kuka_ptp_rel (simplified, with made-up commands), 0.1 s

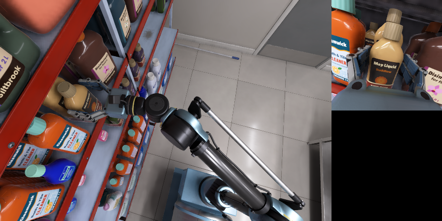R joints -65 -5 71 89 33 -90, 431 677 1456, -13 99 0, 99 13 0, 93. Camera 290 351 1959, 33 9 -94, 27 -96 0

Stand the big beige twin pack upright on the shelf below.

PTP_REL {A1 -0.47, A2 0.71, A3 0.03, A4 -0.02, A5 -0.47, A6 0.01}
